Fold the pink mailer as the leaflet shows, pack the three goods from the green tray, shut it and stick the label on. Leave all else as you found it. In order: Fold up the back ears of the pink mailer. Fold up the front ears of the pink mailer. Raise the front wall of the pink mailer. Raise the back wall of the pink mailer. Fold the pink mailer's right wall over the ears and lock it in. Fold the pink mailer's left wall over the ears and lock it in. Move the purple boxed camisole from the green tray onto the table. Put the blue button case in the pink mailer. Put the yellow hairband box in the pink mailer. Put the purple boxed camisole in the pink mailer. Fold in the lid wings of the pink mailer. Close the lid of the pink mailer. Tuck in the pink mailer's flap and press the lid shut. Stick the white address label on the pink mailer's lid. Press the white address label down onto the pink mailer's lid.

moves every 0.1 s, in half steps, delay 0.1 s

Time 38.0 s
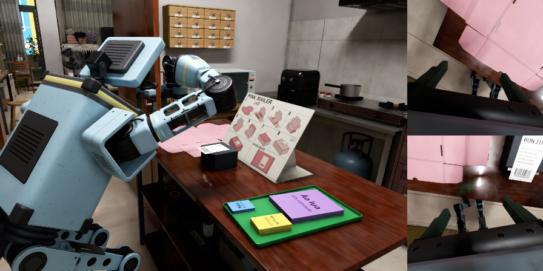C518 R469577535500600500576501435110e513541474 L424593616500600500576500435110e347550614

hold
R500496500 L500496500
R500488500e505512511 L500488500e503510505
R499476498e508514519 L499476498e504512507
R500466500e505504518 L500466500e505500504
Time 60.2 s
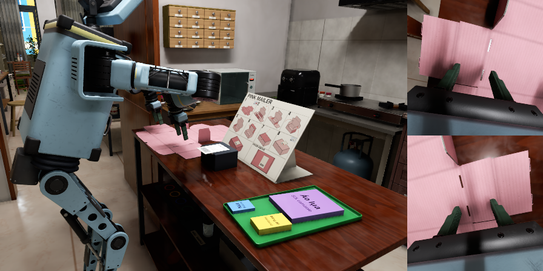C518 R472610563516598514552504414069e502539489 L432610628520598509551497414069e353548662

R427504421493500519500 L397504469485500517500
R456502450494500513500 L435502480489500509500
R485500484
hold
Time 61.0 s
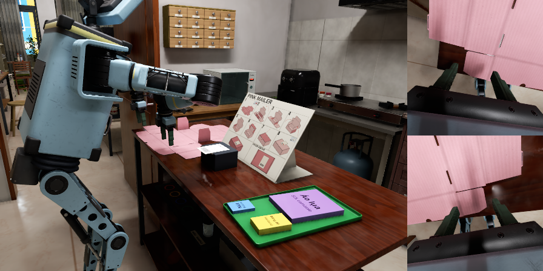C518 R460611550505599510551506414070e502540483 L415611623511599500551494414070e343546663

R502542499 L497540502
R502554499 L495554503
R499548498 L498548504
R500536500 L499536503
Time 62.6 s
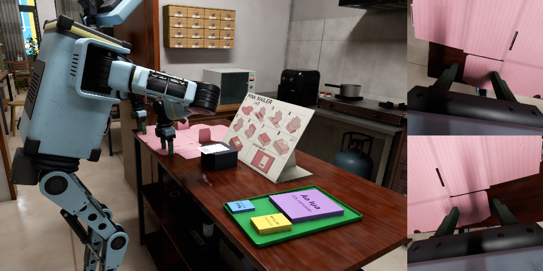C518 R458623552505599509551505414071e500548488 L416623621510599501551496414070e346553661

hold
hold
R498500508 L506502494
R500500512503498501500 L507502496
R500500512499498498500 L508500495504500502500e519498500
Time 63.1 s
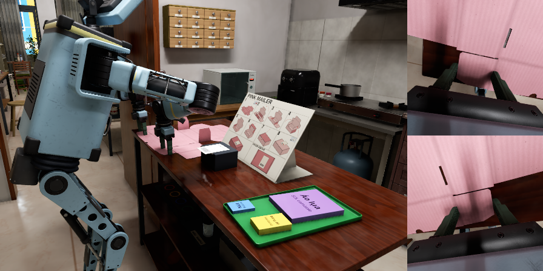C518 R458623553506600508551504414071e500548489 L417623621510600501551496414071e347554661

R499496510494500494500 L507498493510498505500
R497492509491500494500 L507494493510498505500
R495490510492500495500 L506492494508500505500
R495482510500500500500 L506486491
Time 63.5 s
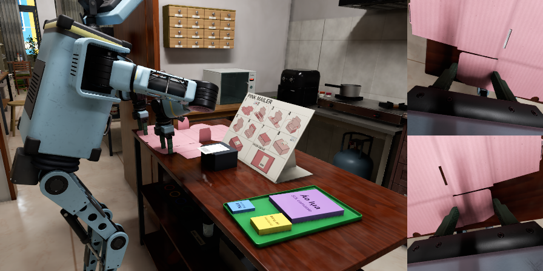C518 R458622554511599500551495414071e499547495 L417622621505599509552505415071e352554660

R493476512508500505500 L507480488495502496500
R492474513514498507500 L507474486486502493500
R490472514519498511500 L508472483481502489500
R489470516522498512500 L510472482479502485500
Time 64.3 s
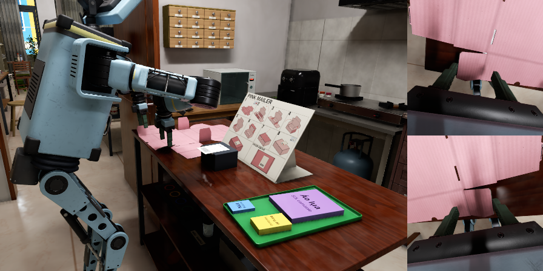C518 R457613556502599514552511415072e501543487 L418613619514599496551489414072e345549662

R494502509
R493498512508500505500 L506502487493502497500
R487486520518498510500 L511490476482502490500
R478476533528498518500 L519478464472502482500
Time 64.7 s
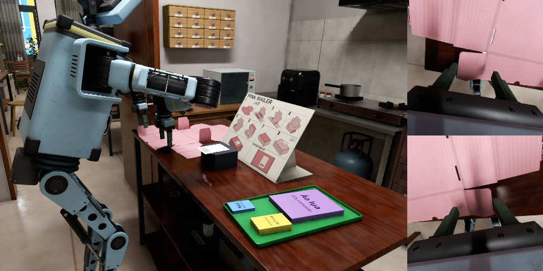C518 R457612556500598518552515416072e501543485 L418612618515599493550486415073e344549662

R470476546528498518500 L530478450472502482500
R464488559525498517477 L536490438474504486477
R456510572526496519500 L541514428470504484500
R453536575529496519500e489552519 L545540423466504481500e518540491
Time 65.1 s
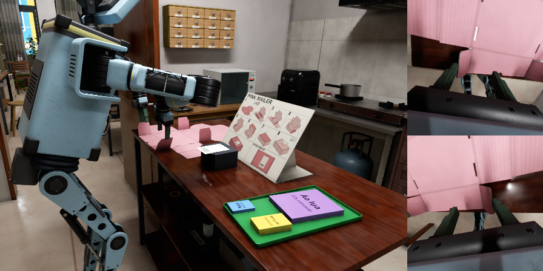C518 R451603565492595531552531420056e501542486 L424603609524595481547471416053e346548662

R506504506498500501500 L506504506498500501504
R525502476488502496500 L487502539510498508500
R511472502505500497500
hold
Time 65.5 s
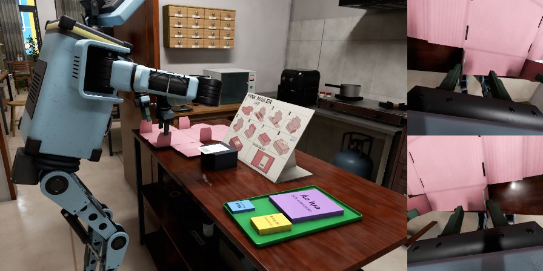C518 R452604567492595531552531420050e501543487 L425603609523595480546471416057e347548663

hold
hold
hold
hold
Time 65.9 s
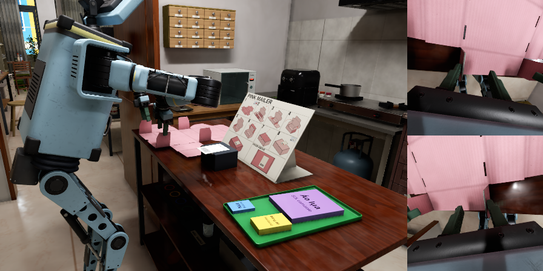C518 R452603567492594532552531421050e501543487 L425603609524595479546470417057e346548663

R507506486 L489508512498500501493
R516512473498502501500 L481516526497498502500
R519518466497502502500 L478522533
R519522466496500500500 L480524535502500503500
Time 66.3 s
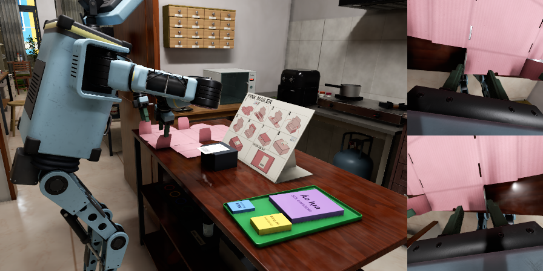C518 R454605562491595531551531420050e501543481 L422606614524595478547469417050e341547663

R522528467493500497500 L478528533505500504500
R522532467492502495500 L480530532506500506500
R520534468492502495500 L480534532508500505500
R518534472492500495500 L482534528508498505500
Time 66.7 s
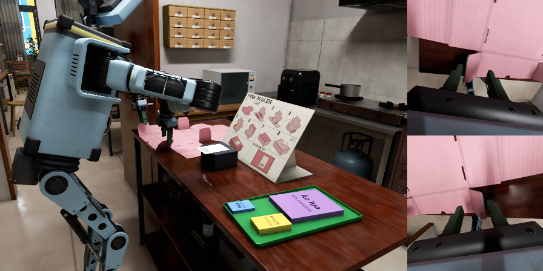C518 R459612555494596526551526418050e501545475 L418612621521596482548474416050e337547662

R511522484e496498493 L489522516505498504500
L497508507
R500500500
hold
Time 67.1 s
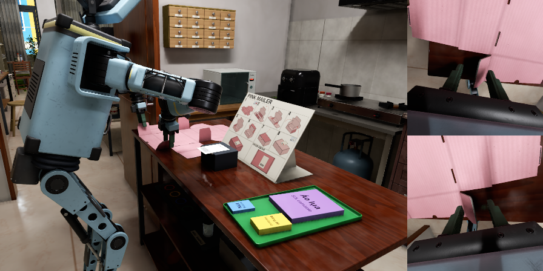C518 R460615553495597524552523418050e500544474 L417615623519597484549477416050e336547662

hold
L500500500
R495494510 L505496492499500498500
R486486526504500502500 L515486476496502498500
R477478539508500505500 L524478463492502495500
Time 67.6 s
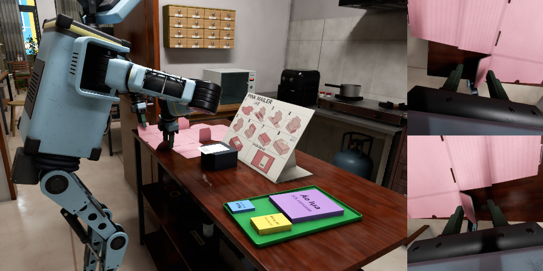C518 R459614554495597525552524418050e501545476 L417614622520597484549476416050e337548662

R475476542512500507500 L526476459491500494500
R473478546512498507500 L528478455488500493500
R471484547509498506500 L531484452490502495500
R467494552512500507500e496510541 L531494449488502493500
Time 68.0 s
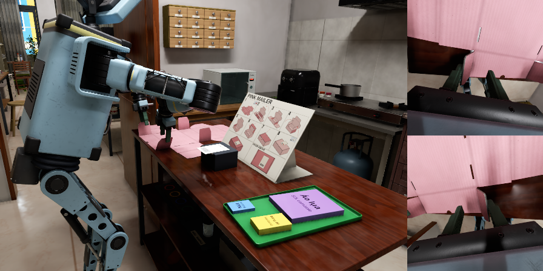C518 R454609564490594532551532420050e500546483 L423609613524594477547468418050e343550662

R467506555516500511500 L533508448484502489500
R469520548519498511500 L530520450480502487500
R474530541519498511500 L525530458482502488500
R480534532514498507500 L520534468487502492500
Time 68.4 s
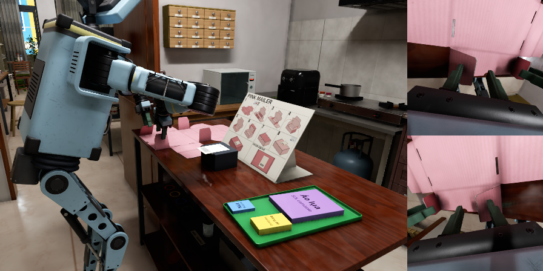C518 R447611575484589542549545425050e498552488 L429611602530589466543455422050e347556660

R486534523508498505500 L514536477492500495500
R492528513504500502500 L508528487496500498500
L503514493497500499500
R498504501501500502500
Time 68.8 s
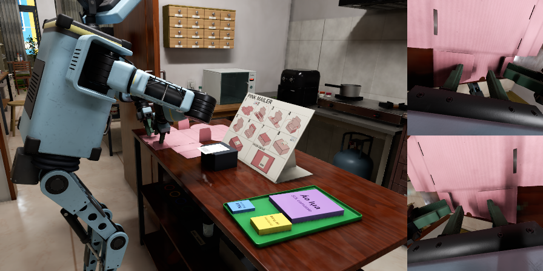C518 R444617579481586547548550428050e496557489 L432617598532586461541450424050e348559658

hold
hold
R512484482481502489500 L491486515516498511500
R523468466464504478500e513444546 L481470534536496522500e538468511
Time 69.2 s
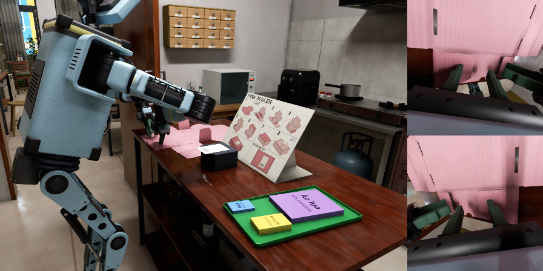C518 R445617579481587546548549427050e497555490 L432617598532587462542451423049e349559658

R529470457458504472500 L477470546543496527500
R526490455460506468500 L476482547541496526500
R523504461482508457500 L478488540529498522500
R520510473507508448495 L483490532515498516500
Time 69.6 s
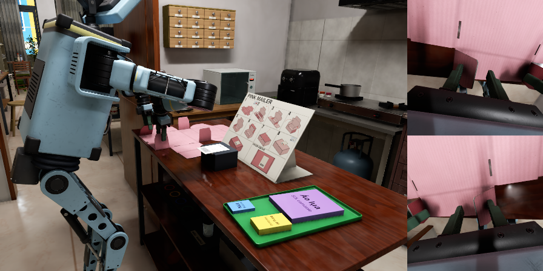C518 R450613570503598520552516416050e497547501 L427612607515598490550484415050e358553660

R515512476520506442500e485514536 L485492529509500513500
R513512480521506441495e477522549 L489490526506500513500
R511508484521506441500e469532556 L495486525506500513500
R508506487520506446496e464536554 L503484527508500509505
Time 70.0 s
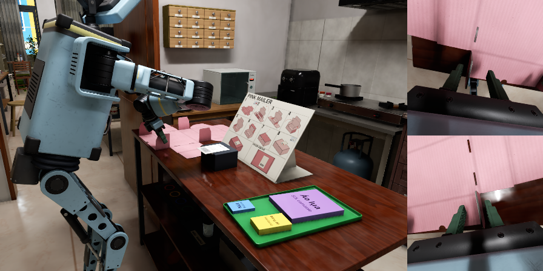C518 R454615565544584531552504415040e493551510 L424610613505600497551494414050e359550660

R503504491514504467500 L520474530513498494500
R501502494506500487488 L536466534516498480505
R501502497 L547458536518500472500
R498502501498500501476 L549458535518500472500
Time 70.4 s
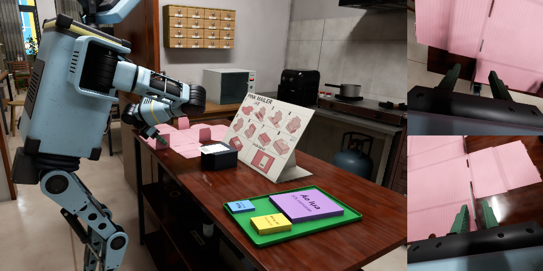C518 R454616563561570537552501414024e489555514 L430603620512599506552499415060e359547661

L530474521511500484500
L512492507
hold
R498500497499500503500 L500500500501500497508
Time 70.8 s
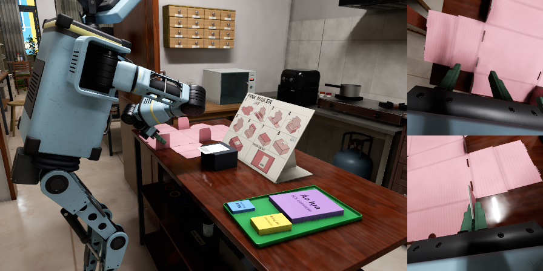C518 R454616563560571537551501414002e489555514 L435599623522597513552499414060e360546661

R481494479490500518500 L501502494505500490500
R463490462480500535500 L501502490509500485500
R466490462472498542500e524482460 L491502482e496502500
R478490474472498545500e528474458 L481502479502500496500e498498501
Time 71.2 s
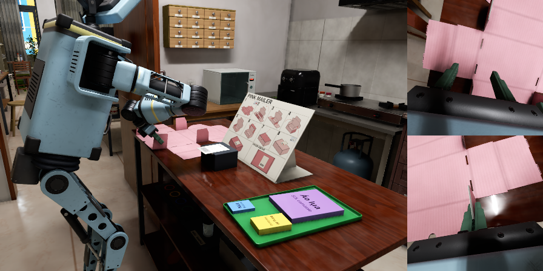C518 R449614558548583529551501414002e493553508 L435599622529594517552499414068e358547661

R491492487473500546500e527472454 L484502482
R498494494471500547500 L487502487
R507496500470500546500 L492498491
R512498504472500545500 L494500494
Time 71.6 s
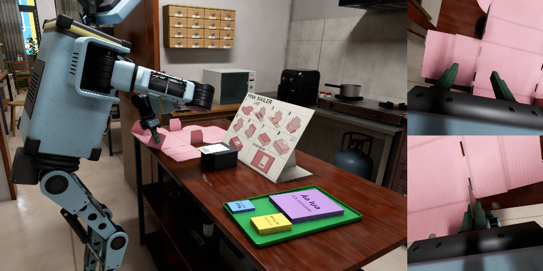C518 R448612555517598511552501414002e497548499 L432599618530594517552499414068e358547662

R514500507472500545500
R514500507472500545500 L499502498
R515502509472500545500 L499502498
R515506509472500545500 L499506498
